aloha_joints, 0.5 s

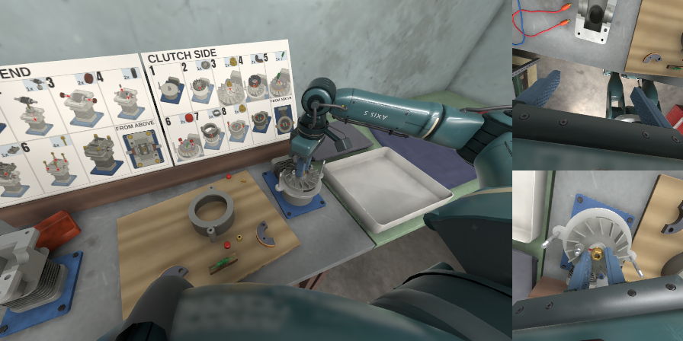R joints 74 63 -75 110 -96 93 13, 427 -299 923, 0 0 -100, -54 84 0, 22. L joints 126 78 -90 123 -63 115 -129, 299 330 1128, 0 0 -100, 0 -100 0, 110. Torso joints 379. Base. Camera 105 -31 1310, 66 -27 -70, -37 -93 0
[2.207, 1.367, -1.576, 2.154, -1.094, 1.998, -2.247, 1.00, 1.293, 1.106, -1.305, 1.916, -1.682, 1.626, 0.221, 0.20, 0.379, 0.000, 0.000, 0.000]

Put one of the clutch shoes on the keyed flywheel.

[2.207, 1.367, -1.576, 2.154, -1.094, 1.998, -2.247, 1.00, 1.302, 1.107, -1.297, 1.918, -1.672, 1.642, 0.228, 0.17, 0.379, 0.000, 0.000, 0.000]
